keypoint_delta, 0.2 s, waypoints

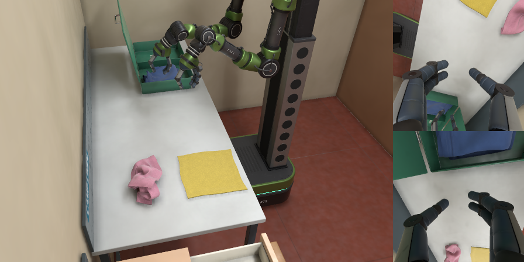R -186 977 1645, -17 98 -4, 97 17 19, 36, tips 0 -27 145, 12 26 147, -12 26 147. L -36 890 1374, -8 100 -5, -84 -9 -54, 39, tips 0 29 145, 12 -27 147, -12 -27 147. Base. Camera 1953, 0 65 76, 100 -1 0

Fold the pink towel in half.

R500500499505501501496499499t500500500i500500500m500499500 L500500499497500498504501502t500500500i500500500m500500500 B503555500
